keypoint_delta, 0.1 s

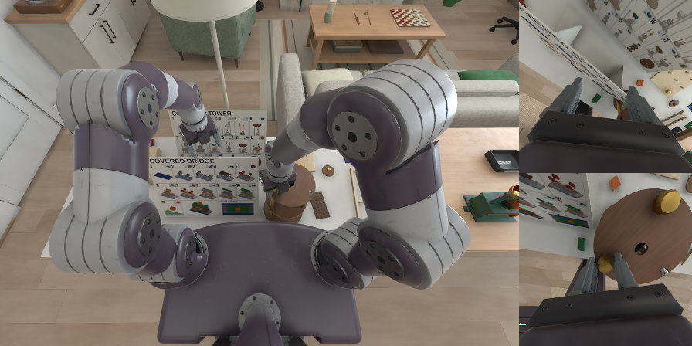R 50 620 265, 0 100 0, 93 0 36, 33. L -184 594 411, 0 100 -1, 85 0 53, 80. Base. Head 0 62. Camera 1630, 0 88 47, 100 0 0

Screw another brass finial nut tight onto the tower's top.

R500501500509499516490500483 B500500500
